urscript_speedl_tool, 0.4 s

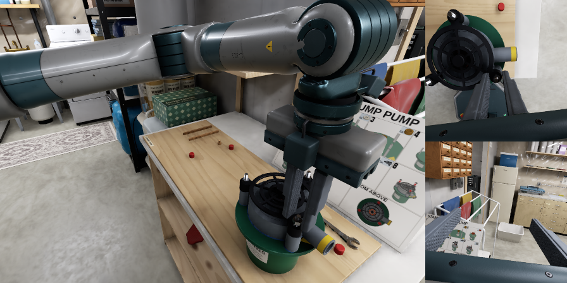R 236 -45 37, 74 7 66, 66 3 -75, 128. L 134 282 249, 4 100 3, 61 0 -79, 23. Base. Camera 491, -1 50 87, 100 1 0

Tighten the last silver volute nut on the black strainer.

speedl(in_tool([0.000, 0.000, 0.000, 0.00, 0.00, 0.00]), a=5) # right
rq_move(0) # right
speedl(in_tool([-0.001, -0.001, 0.001, 0.00, -0.05, -0.09]), a=5) # left
rq_move(255) # left
set_base([0.000, 0.000, 0.000])
